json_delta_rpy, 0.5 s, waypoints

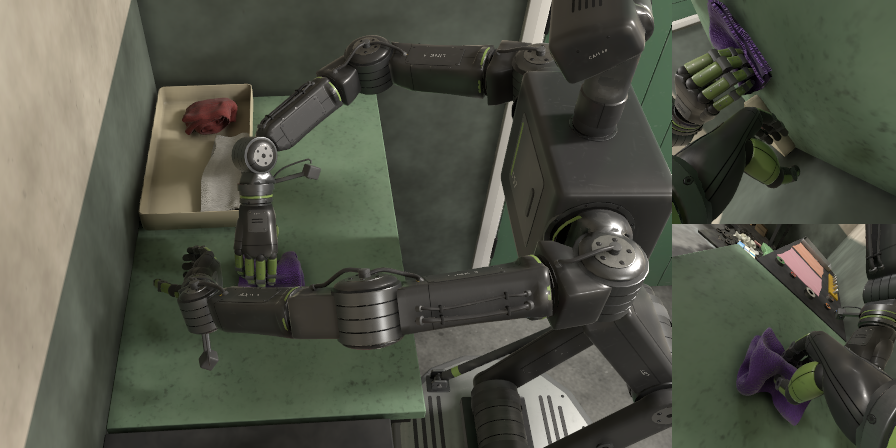R 525 -30 884, 1 4 -100, -6 100 4, 14, tips 17 37 121, 20 66 125, 4 65 125, -13 63 122, -27 62 110. L 688 10 917, 78 -49 -38, 62 68 39, 50, tips 15 -14 124, 21 -79 125, 4 -79 125, -13 -80 122, -28 -82 109. Base. Camera 402 836 1959, 0 -68 -74, -100 0 0

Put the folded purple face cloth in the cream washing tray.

{"right": {"position": {"x": -1.0, "y": -2.3, "z": -4.9}, "rotation": {"roll": -0.8, "pitch": 0.4, "yaw": -0.1}, "grip": 0.00, "thumb": {"thumb_x": 2.7, "thumb_y": 28.5, "thumb_z": -13.7}, "index": {"index_x": -0.1, "index_y": -24.8, "index_z": -8.6}, "middle": {"middle_x": 0.5, "middle_y": -15.3, "middle_z": -4.5}, "ring": {"ring_x": 0.8, "ring_y": -9.5, "ring_z": -2.8}, "little": {"little_x": 0.0, "little_y": -3.7, "little_z": 0.0}}, "left": {"position": {"x": 0.5, "y": -0.3, "z": -0.5}, "grip": 0.53, "thumb": {"thumb_x": 0.1, "thumb_y": 0.4, "thumb_z": 0.0}, "index": {"index_x": 0.0, "index_y": -0.5, "index_z": -0.3}, "middle": {"middle_x": 0.0, "middle_y": -0.1, "middle_z": 0.0}, "little": {"little_x": 0.1, "little_y": -0.2, "little_z": 0.0}}}
